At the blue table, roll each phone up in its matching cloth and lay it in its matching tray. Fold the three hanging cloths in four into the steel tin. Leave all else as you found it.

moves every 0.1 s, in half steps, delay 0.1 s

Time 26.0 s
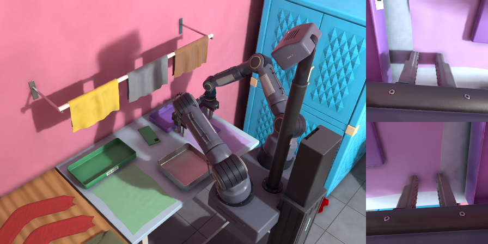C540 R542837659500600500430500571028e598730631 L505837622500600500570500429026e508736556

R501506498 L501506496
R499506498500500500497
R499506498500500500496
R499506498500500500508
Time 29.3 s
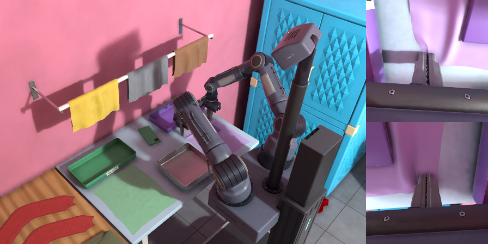C540 R545837657500600500430500571010e599728630 L507837621500600501570501429001e508734555

R501490496500500500529
R500492494
R498494494
hold
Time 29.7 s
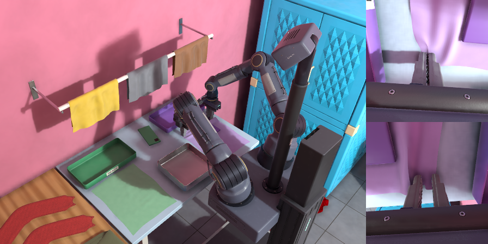C540 R545835656500600500430500571029e599727630 L507837621500600501570501429001e508734555

hold
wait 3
R501500496
R501502496
R499506496
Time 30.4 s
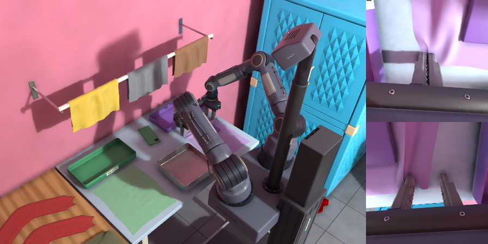C540 R545835656500600500430500571038e599727630 L507837621500600501570501429001e508734555

R499508496
R500506494
hold
hold
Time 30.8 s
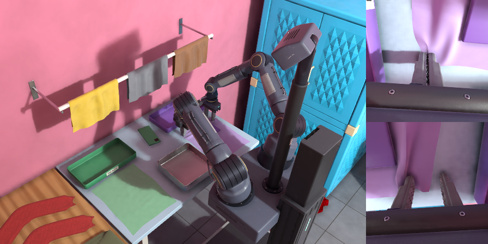C540 R545837655500600500430500571038e599728630 L507837621500600501570501429001e508734555

R499500498
hold
hold
hold
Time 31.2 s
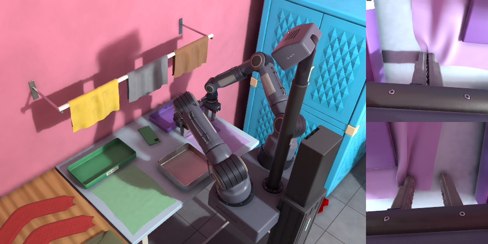C540 R545837655500600500430500571038e599728630 L507837621500600501570501429001e508734555

hold
R499500498
R499504498
R501508498
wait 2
R499506498500500500496
hold
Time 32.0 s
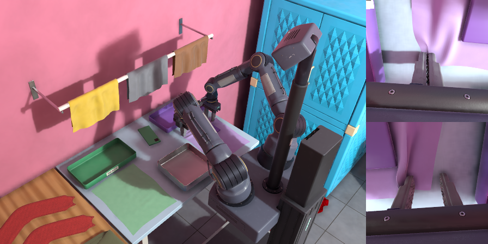C540 R545837655501600500430501571038e598728630 L507837621500600501570501429001e508734555

R501506498501500502492
hold
hold
hold
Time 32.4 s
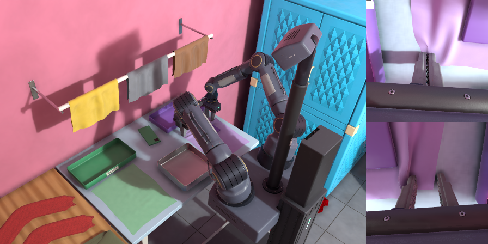C540 R545837655500600499430501571030e599728630 L507837621500600501570501429001e508734555

R499506498502500499496
hold
R499504498501500502496
R499506498501500502500
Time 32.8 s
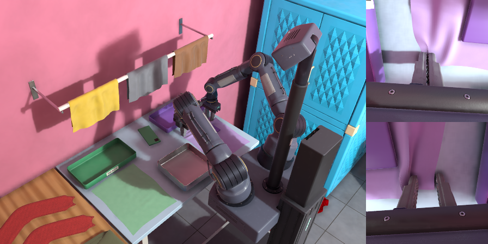C540 R545837655500600500430501571023e599728630 L507837621500600501570501429001e508734555

R500506500500500500496
hold
R501506498502500501496
R501506498502500501500
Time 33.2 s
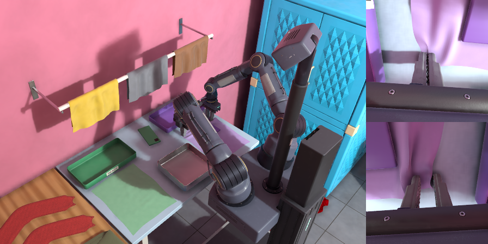C540 R544837655500600500430500571015e599728630 L507837621500600501570501429001e508734555

R502506499500500500496
hold
R499506498500500500497
hold
